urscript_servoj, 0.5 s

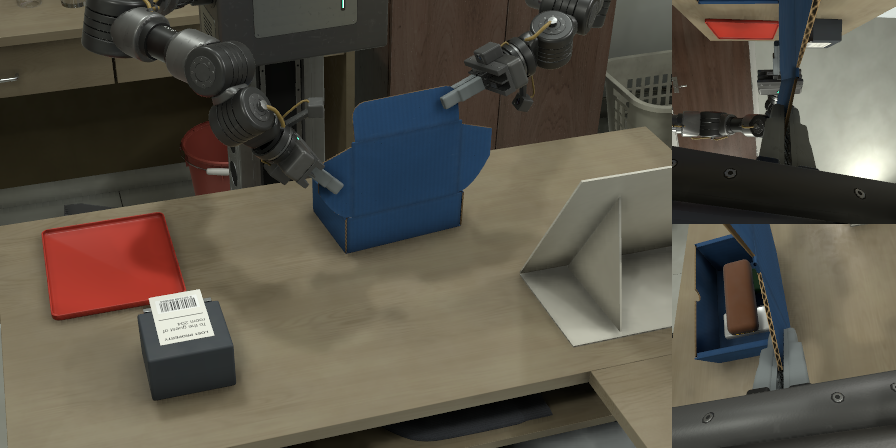R joints 103 28 -106 67 -49 47 -125, 654 -133 144, -3 69 -72, 100 5 1, 3. L joints 84 37 -69 86 -41 30 57, 634 71 247, 12 -95 -30, 97 5 25, 3. Torso joints 609. Base. Camera 2052 -632 1045, -79 28 -55, 34 94 0
servoj([1.7992, 0.4839, -1.8556, 1.1706, -0.8528, 0.8139, -2.1826]) # right
rq_move(249) # right
servoj([1.4731, 0.6441, -1.1995, 1.4937, -0.7224, 0.5212, 0.9984]) # left
rq_move(249) # left
set_torso([0.609])
set_base([0.000, 0.000, 0.0000])

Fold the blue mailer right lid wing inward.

servoj([1.7972, 0.4821, -1.8556, 1.1679, -0.8544, 0.8182, -2.1794]) # right
rq_move(244) # right
servoj([1.3166, 0.7823, -1.2548, 1.8167, -0.3418, 0.1972, 0.2743]) # left
rq_move(245) # left
set_base([0.000, 0.000, -0.0002])
